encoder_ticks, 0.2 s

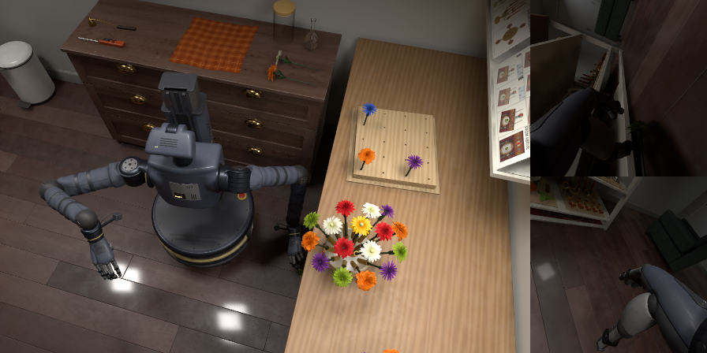R joints 91 70 -66 128 -93 77 -150, 442 -221 590, 0 -1 -100, 87 49 0, 96, tips 15 -12 123, 21 106 124, 4 106 125, -13 107 122, -28 104 102. L joints -48 50 -22 78 72 48 -43, 184 514 85, 43 43 -80, -90 24 -35, 46, tips 15 -16 124, 24 -78 126, 6 -77 125, -10 -40 66, -21 -39 60. Torso joints 169. Base. Camera 932 438 2076, -53 -6 -84, -10 100 -1
3083,2846,1294,3506,992,2925,342,96,15,-12,123,21,106,124,4,106,125,-13,107,122,-28,104,102,1507,2622,1801,2934,2871,2599,1560,46,15,-16,124,24,-78,126,6,-77,125,-10,-40,66,-21,-39,60,169,0,0,2048

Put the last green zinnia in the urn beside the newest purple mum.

3083,2846,1293,3506,992,2925,342,96,15,-12,123,21,106,124,4,106,125,-13,107,122,-28,104,102,1519,2674,1767,2929,2811,2562,1546,46,15,-16,124,24,-77,125,6,-77,125,-10,-40,66,-21,-39,60,169,0,0,2048
